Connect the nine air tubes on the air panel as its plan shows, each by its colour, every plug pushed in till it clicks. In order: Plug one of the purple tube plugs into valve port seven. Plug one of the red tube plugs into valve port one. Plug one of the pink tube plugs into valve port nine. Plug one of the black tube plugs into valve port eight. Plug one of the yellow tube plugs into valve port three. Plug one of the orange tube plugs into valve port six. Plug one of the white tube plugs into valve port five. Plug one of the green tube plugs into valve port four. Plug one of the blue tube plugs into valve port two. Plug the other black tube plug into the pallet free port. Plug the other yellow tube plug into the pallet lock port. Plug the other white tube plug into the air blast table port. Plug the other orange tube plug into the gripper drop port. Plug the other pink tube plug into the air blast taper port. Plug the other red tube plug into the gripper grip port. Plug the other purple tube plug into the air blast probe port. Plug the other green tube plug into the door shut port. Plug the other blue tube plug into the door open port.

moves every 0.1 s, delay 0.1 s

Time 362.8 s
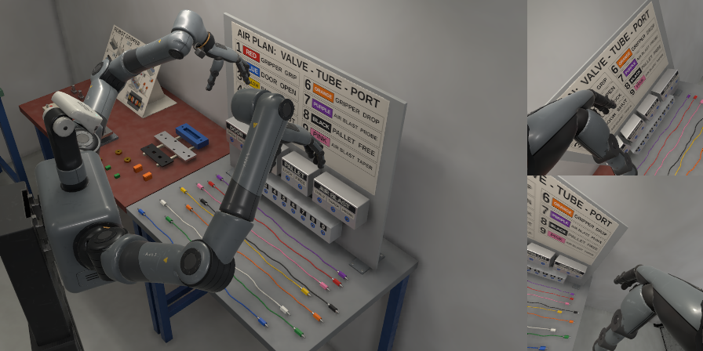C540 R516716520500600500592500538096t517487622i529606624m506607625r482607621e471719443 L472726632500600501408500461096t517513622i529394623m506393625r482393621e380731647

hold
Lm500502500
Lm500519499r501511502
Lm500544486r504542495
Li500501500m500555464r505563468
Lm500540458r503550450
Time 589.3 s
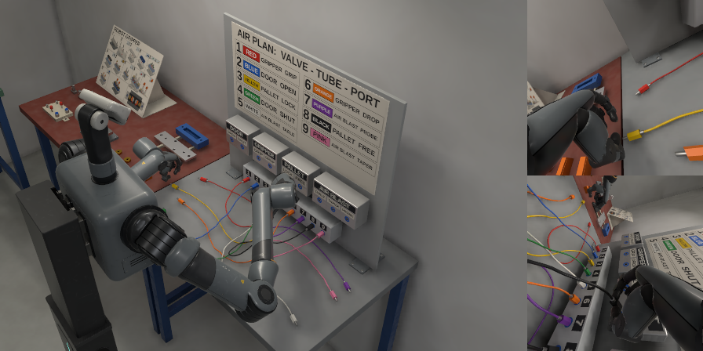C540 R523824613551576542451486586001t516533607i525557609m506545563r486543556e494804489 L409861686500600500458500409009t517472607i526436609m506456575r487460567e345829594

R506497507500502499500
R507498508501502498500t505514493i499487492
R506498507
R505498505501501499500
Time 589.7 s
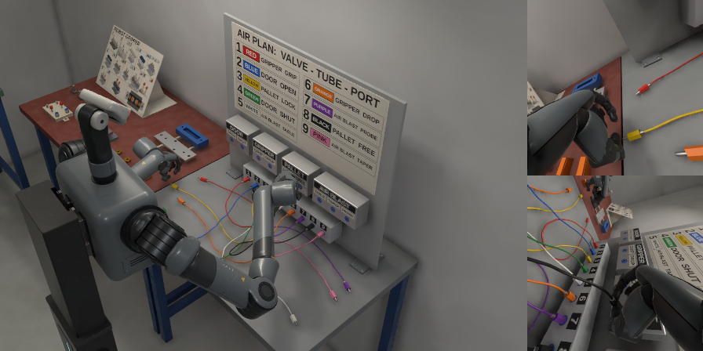C540 R526823616553574541453486587001t516533607i525557609m506545563r486543556e494804492 L409861686500600500458500409009t517472607i526436609m506456575r487460567e345829594

R504499503502500498500
R502498501503499496500
R502497501504498495500
R503497501506498492500
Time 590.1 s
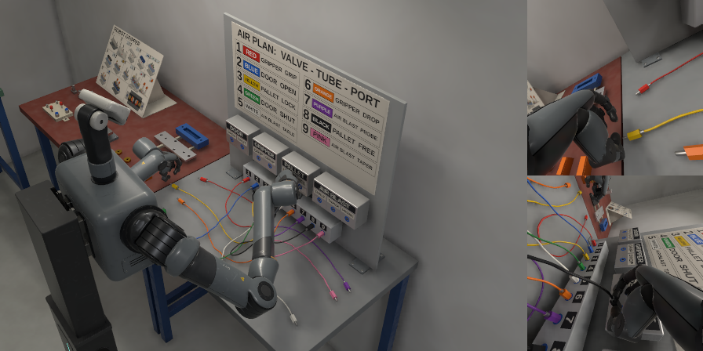C540 R527822617555571544451485586002t517533607i525557609m506545563r486543556e494805492 L409861686500600500458500409009t517472607i526436609m506456575r487460567e345829594

R503497501509498489500
R503497501508498491500
R503497501505498494500
hold
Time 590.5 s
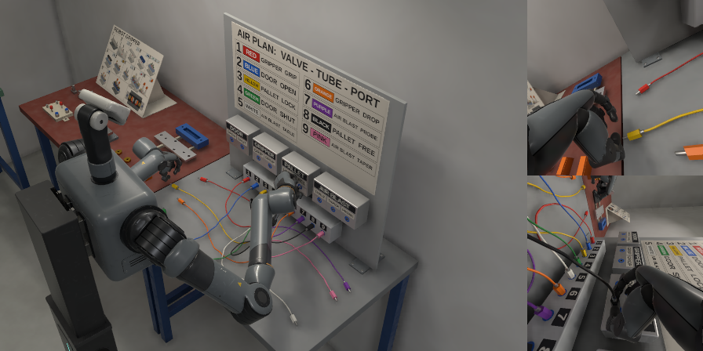C540 R527821618562558553446483582002t518533607i525557610m506545563r486543556e491808489 L409861686500600500458500409009t517472607i526436609m506456575r487460567e345829594

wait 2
R502499500
hold
Ri499486491
R502499500501500499500t504519490i499482487
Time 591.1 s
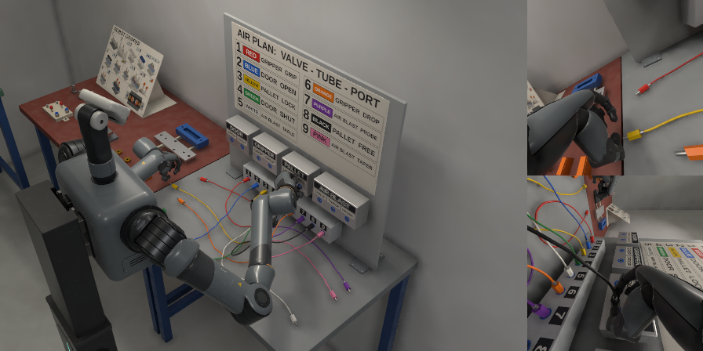C540 R527821618562558553446483582002t518533607i525557610m506545563r486543556e491808489 L409861686500600500458500409009t517472607i526436609m506456575r487460567e345829594

R503499500502500498500
R504499501503500497500
R505499502503500497500
R507499503
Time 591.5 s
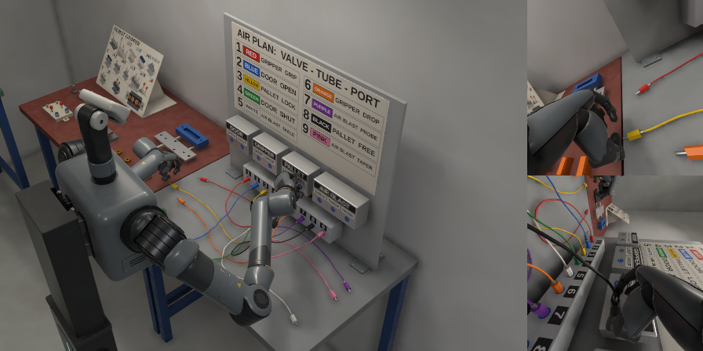C540 R527821618563555555445482581002t518533607i525557609m506545563r486543556e490809489 L409861686500600500458500409009t517472607i526436609m506456575r487460567e345829594

R509499504
R509499505
hold
hold
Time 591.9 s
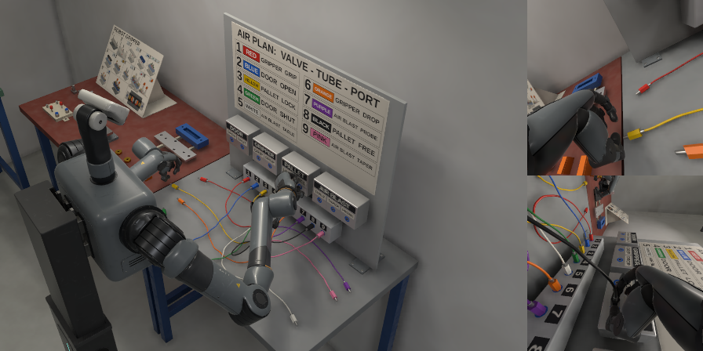C540 R528820619564553556444482581002t519533607i525557609m506545563r486543556e490808489 L409861686500600500458500409009t517472607i526436609m506456575r487460567e345829594

hold
hold
hold
hold
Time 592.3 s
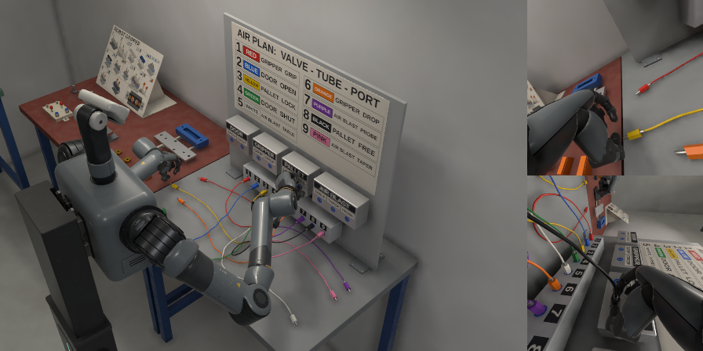C540 R529820619564553556444482581002t519533607i525557609m506545563r486543556e490808490 L409861686500600500458500409009t517472607i526436609m506456575r487460567e345829594

hold
R504500501t501515493i499486491
Rt500505498i499495497
R503500500t500499500i500501500
R502500500t500498500
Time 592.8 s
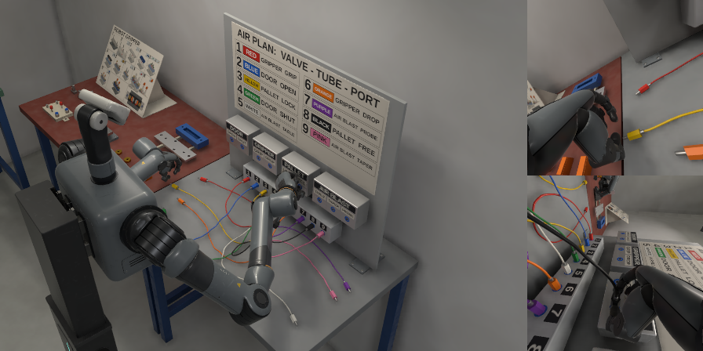C540 R529820619564553556445482581002t519532607i525557609m506545563r486543556e490808489 L409861686500600500458500409009t517472607i526436609m506456575r487460567e345829594

R500500498t500498500i500502500
R497500496t500498500i500502500
R493500492t500495501i500504500
R490499490t500497500
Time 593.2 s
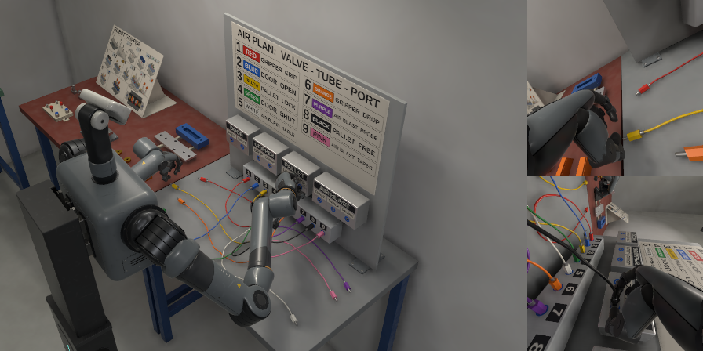C540 R528820618564553555445482581006t519530607i525560609m506545563r486543556e490809488 L409861686500600500458500409009t517472607i526436609m506456575r487460567e345829594

R490499490t499500500i501504500m500499505r500498504
R492499492m500498507r500499505
R495500495m500499508r500499505
Rm500500506r500499506
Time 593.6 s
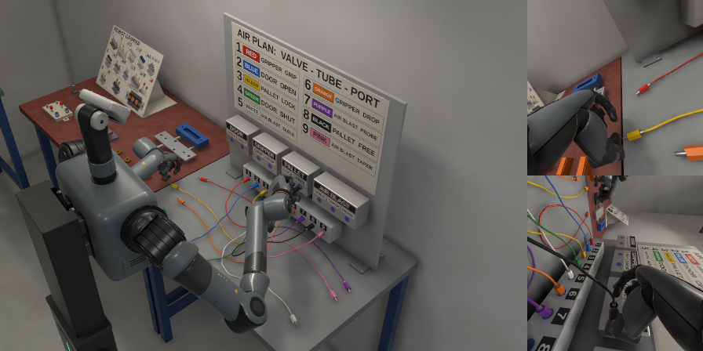C540 R524820614564553555445482581009t518528607i526564609m506543569r487542560e487810484 L409861686500600500458500409009t517472607i526436609m506456575r487460567e345829594

Rm500501504
Rr500499504
Rt500502501i500497500m500500502 Lt500503501i500497500
Rt500504501i500495500 L501504498
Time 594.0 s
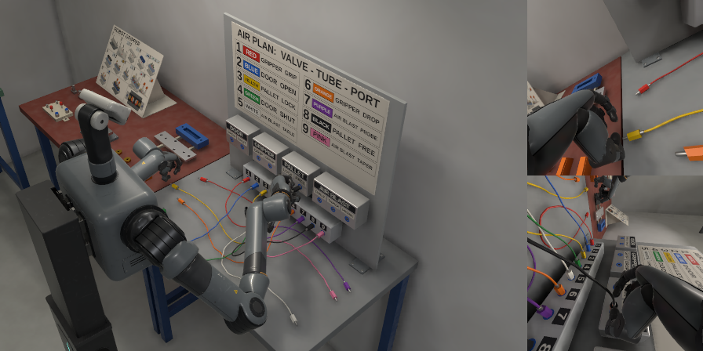C540 R524820614564553555445482581009t518529607i526564609m506544574r487540566e487810484 L409861686500600500458500409009t517472607i526436609m506456575r487460567e345829594

R499501501i500495500 L503508496
Ri500495500 L504514494t500501500
Rt500502500i500496500 L505519492
Rt500502500 L504519494
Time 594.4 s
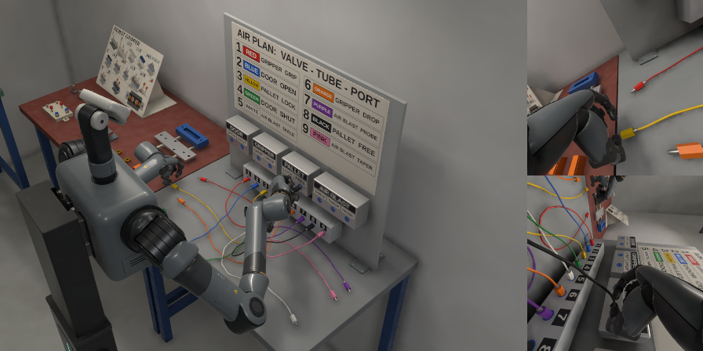C540 R524820614564553555445482581001t518533608i525557609m506543575r487540567e487810484 L411867684500600500458500409013t517474608i526433609m506456575r487460567e346829591

R500500500t500503500 L502516497
R502500502t500502498i500497498m500500499 L500513499
R504500504t499502499i500500499m500501500 L500511499
R506500506i500501500 L500508500
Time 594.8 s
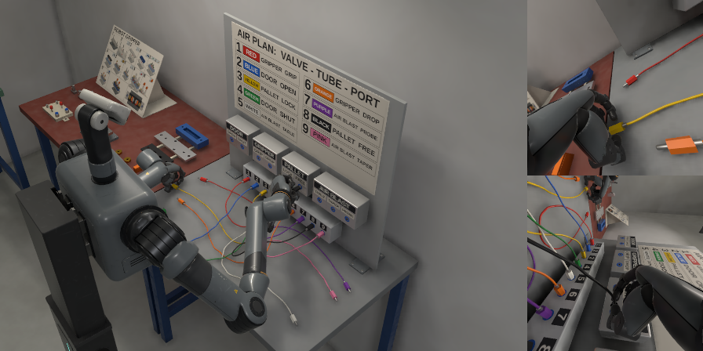C540 R524820615564553555445482581000t518535607i525555608m506544575r487540567e487810485 L411873683500600500458500409013t517474608i526433609m506456575r487460567e347830590

R508501506 L500505500
R511502507t499500501i500498500 L500504500
R512503509t500503500i500494497m500499497r500500498
R512503508t500507498i499491496r500500497
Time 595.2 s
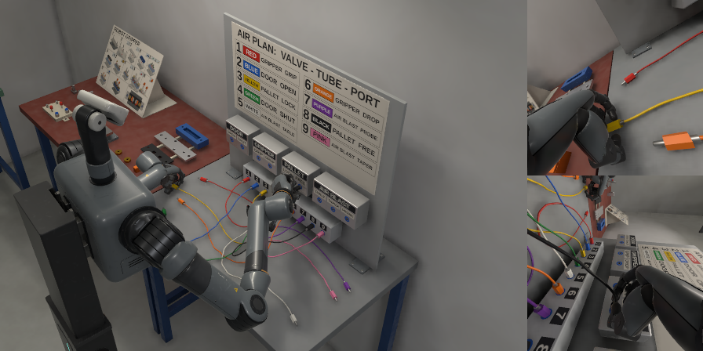C540 R526820615564553556445481581000t518537605i525556608m506544575r487540566e488809486 L411874682501600500458501409012t517474607i526433609m506456575r487460567e347830590

Rt500508498i499491496m500500497r500500497
Rt500510497i499490495m500500497r500500497 Lt500501500
Rm500500497r500500497
Rt500509497 Lt500498500i500502500
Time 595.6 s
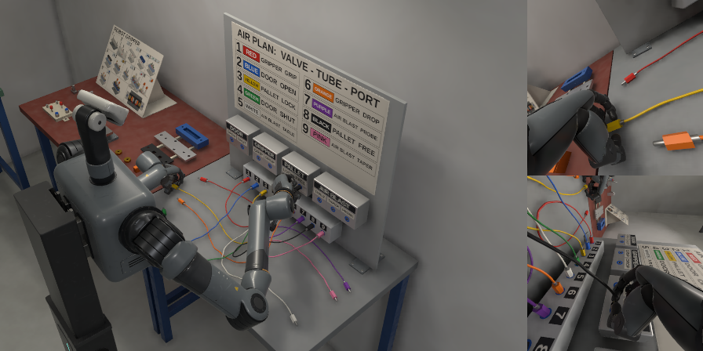C540 R526821616564553556444481581000t519537605i525555608m506544571r487540562e489809487 L411874682501600500458501409013t517474607i526433609m506456575r487460567e347830590

R508501505t500505499i500495497m500499500r500500501 Lt500496500i499505500
R507501504t499498502i500502500m500500503r500500503
R504500503t499493503i501508502m500500505r500500505 Lt500497501i500504501
R501497500499500500500t499491503i501509502r500500504 L501503502i500504501
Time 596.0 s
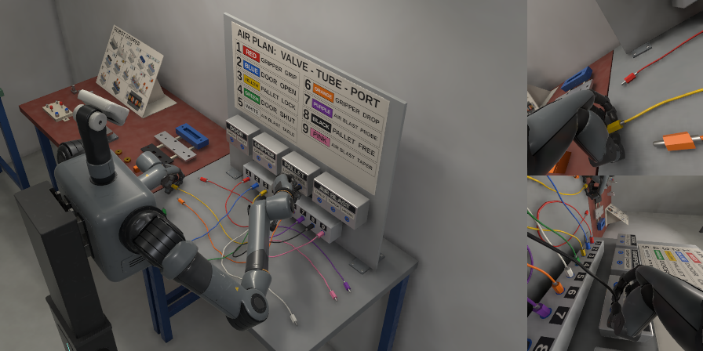C540 R526821616564553556445481581000t519537605i525556607m506543571r487540563e489809487 L411874683501600500458500409007t517471607i525438608m506456575r487460567e347830590

R496492496498501503500t498490503i501509502e499499498 Lt500498501i500504501
R491487492496502505500t498494502i500503500e500499496 Lt500498500i500505500
R483481485494504509500t499499501e500498495 Lt500501500i500501500
R479478478492508512500t500501500i500499500 Lt501499499i500502498m500500498r500500498
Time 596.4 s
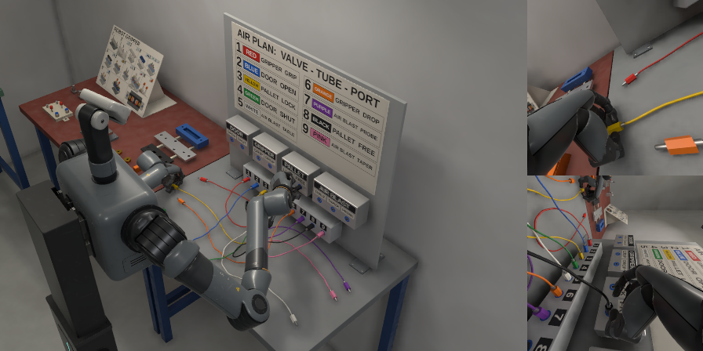C540 R522815612561561551449482584011t517527608i526565609m506543574r487540567e489809485 L411874683501600500458500409004t517470607i525441609m506456575r487460567e347830590

R481486471491514515500 Lt501497499i500503498m500500497r500500497
R488497463492520515500 Lm500500497r500500497
R498510456495525514500t500501500 L500503499500500501500i499504499m500500497r500500497
R507521451497529513500 L500502499501500502500t500497500m500500497r500500497
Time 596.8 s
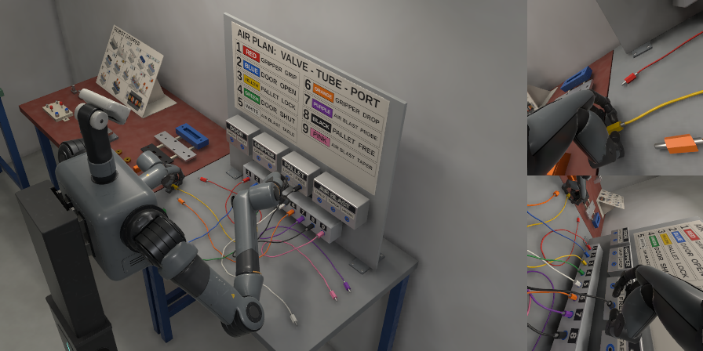C540 R516813598557576531472483595009t517528608i526564609m506543574r487540567e485811482 L411874683500600500458500409004t517469606i525442608m506456572r487460564e347830590

R512528447498531512500 L500502499506499507500e498500500
R514530445498532512500 L501502499511499513500m500500497r500500497e495499503
R515530445498532512500 L501503498514500517500
R515530447498532511500 L501503499516500520500t501497500m500500497r500499497
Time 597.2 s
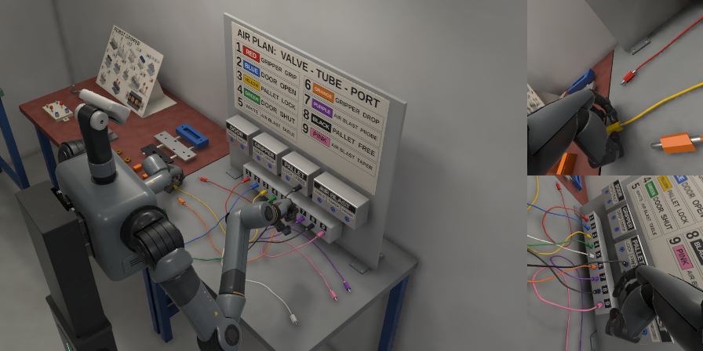C540 R521824574550587504520484597009t517529608i526564609m506543574r487540567e471818472 L411873683487599511458505409003t517469607i525442608m506456568r487460560e346829590

R514532448499532510500 L501504499517499521500
R511533449500532510500 L501504499518499520500m500500497r500499498
R506533450501532508500 L500505499518500520500e505501505
R502534451502532506500 L500506499517500521500t501496500m500499498r500499499e504500509
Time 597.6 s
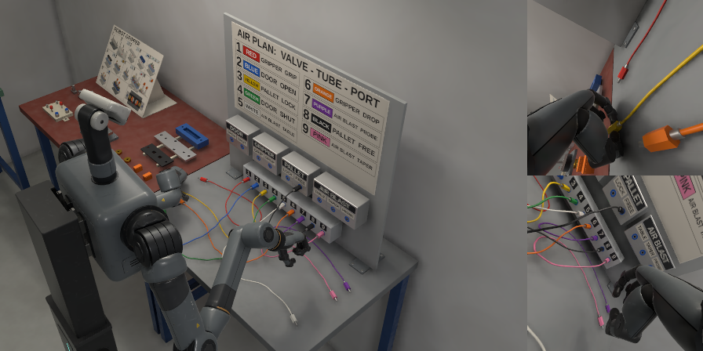C540 R525840548531594484568490572009t517529608i526564609m506543574r487540567e451823466 L411872683456582538456517412002t517469606i525443607m506456564r487459557e350830590

R500535452502532505500 L499506500514500517500
R499535453503531505500 L499506501509500511500
R498533457503529504500 L498506501504500506500
R498529462502526503500
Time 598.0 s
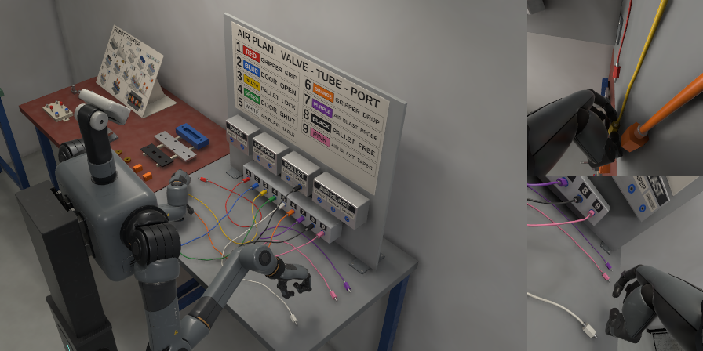C540 R524852530516596479592493539009t517529608i526564609m506543574r487540567e438825465 L411872683444567549453522415002t516468607i525443607m506455564r486458557e351830592

R499522472501519502500 L497506502500500501500
R499514483501512502500
R500506493500506501500
hold
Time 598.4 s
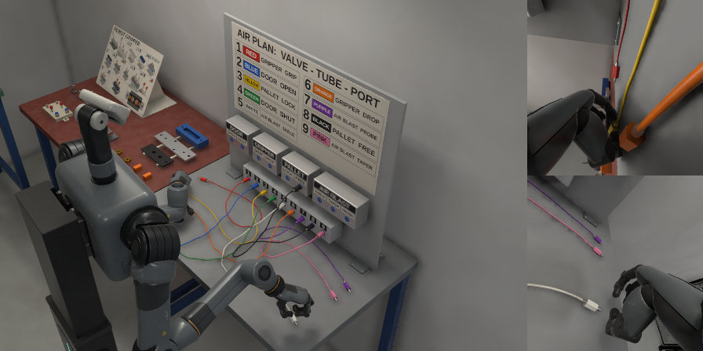C540 R524860519508597479599495515009t517529608i526564609m506543574r487540567e429826467 L411872683443566549452523415002t516468607i525443607m506455564r486458557e352830593

hold
hold
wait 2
R499499503 Lt503496499i500503501r500499500
R499499504
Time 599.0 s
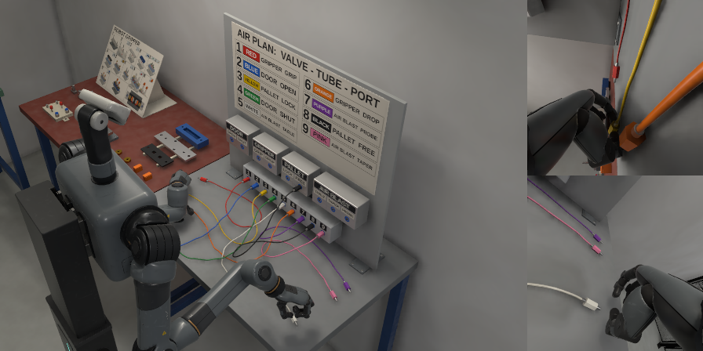C540 R524860519508597478599495514009t517529608i526564609m506543574r487540567e429826467 L411872683443566549452523415002t516468607i525443607m506455564r486458557e351830593

hold
R500500502
hold
L497505502t503494498i500504500
L497503502t503490495i499507497m500500501r500501501
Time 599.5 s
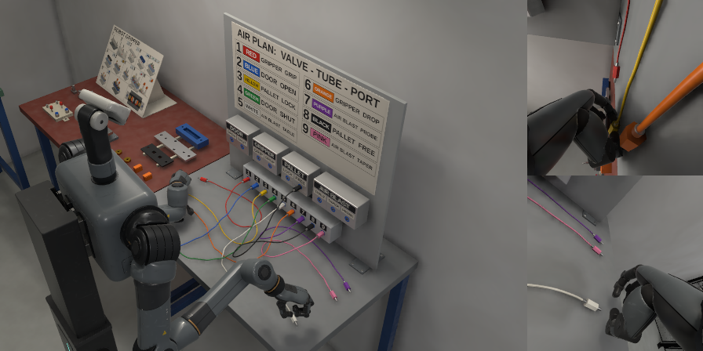C540 R524860519508597478599495514009t517529608i526564609m506543574r487540567e429826467 L411872683443566549452523415002t517468607i525443608m506455564r486457557e351830593

L498498502498500501500t503487493i499510495
L500489500497501501500t503487494i499511495
L506478496497503501500t503488495i499510496m500500499r500499499
L515468489497506501500
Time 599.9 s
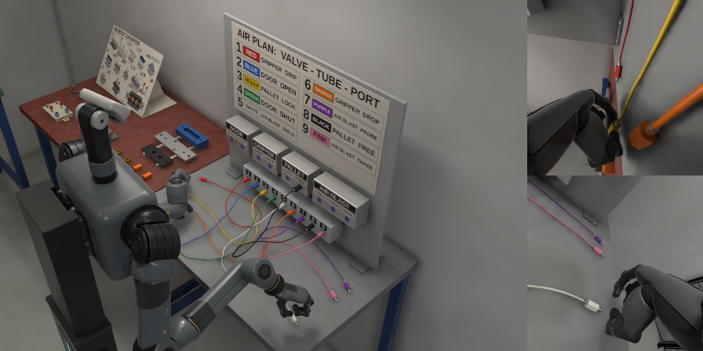C540 R524860520508597478599495514009t517529608i526564609m506543574r487540567e430826467 L411869684443567548451519415001t516467607i525443608m506455564r487458557e351831592

L523463482497509500500i499511495
L530460477498513500500t504488494i499511494
L535459473499515500500
L537458472500516500500t504487494i499512493
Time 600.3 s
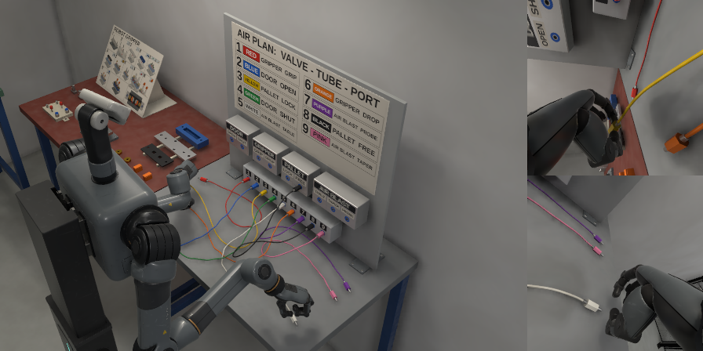C540 R524860520508597478599495514009t517529608i526564609m506543574r487540567e430826467 L422852675451569554438516423001t516467607i525444609m506455563r486457556e352831590

L538459472500516499500e509501505
L537460472500516499500e511502508
L537462472499517500500e512501514
L539467471499519500500e513500516
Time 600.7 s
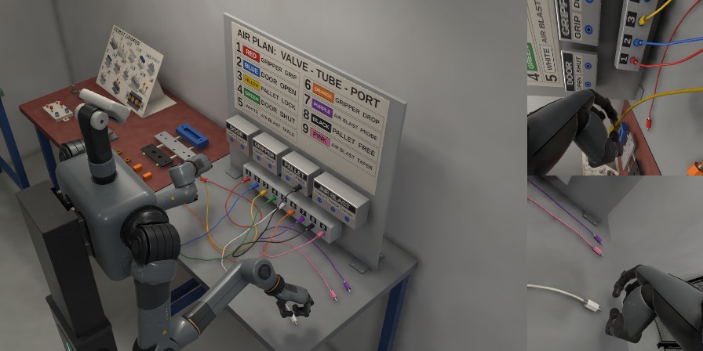C540 R524860520508597478599495514009t517529608i526564609m506543574r487540567e429826467 L441833661469569565419516444001t516467607i525444609m506455563r486457556e357831593

L542472470499523500500e515500514
L544477468498526500500e516500513
L547480467497528500500e517498515
L548482467497530500500e519497517
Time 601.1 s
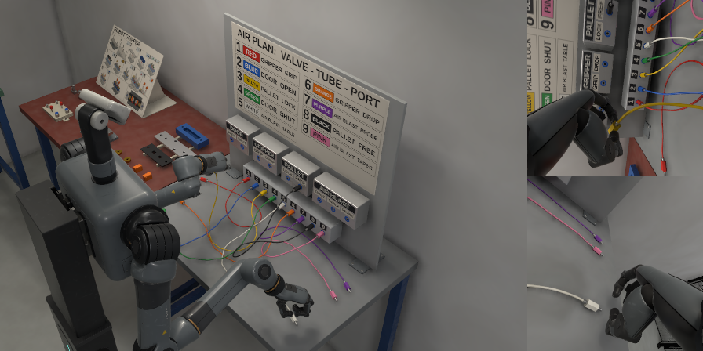C540 R524860520508597478599495514009t517529608i526564609m506543574r487540567e429826467 L459823650490571570405515472001t516467607i525444609m506455563r486457556e362831598

L548483467497531500500
L547484468497530500500
L546484470497529499500
L547485470497529499500
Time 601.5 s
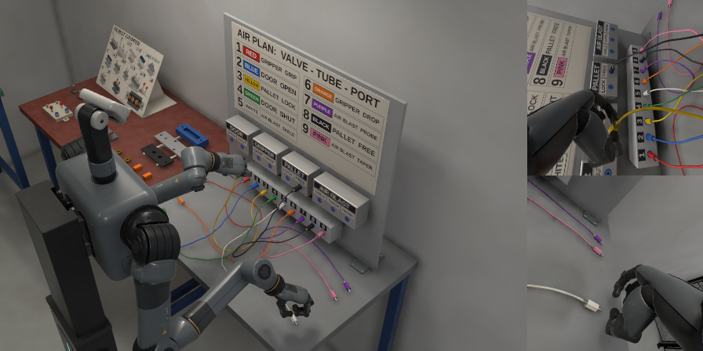C540 R524860520508597478599495514009t517529608i526564609m506543574r487540567e429826467 L481816635520573565402513516001t516467607i525444609m506455563r486457556e372830606

L547487471497529500500
L543492478497525500500
L537499487498519500500
L529509497498512500500
